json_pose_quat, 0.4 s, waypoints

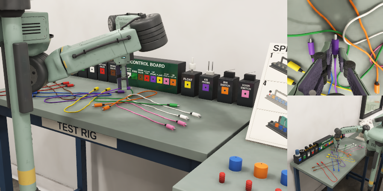R 660 58 48, 6 -4 -100, -55 -83 0, 11. Base. Camera -339 -953 394, 72 65 -26, 67 -74 1
{"arm": {"position": [0.660, 0.058, 0.048], "rotation": [0.009, 0.957, -0.287, 0.035], "gripper": 0.011}, "base": [0.000, 0.000, 0.000]}

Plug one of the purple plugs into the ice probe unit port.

{"arm": {"position": [0.686, -0.003, 0.123], "rotation": [0.008, 0.982, -0.184, 0.035], "gripper": 0.000}}
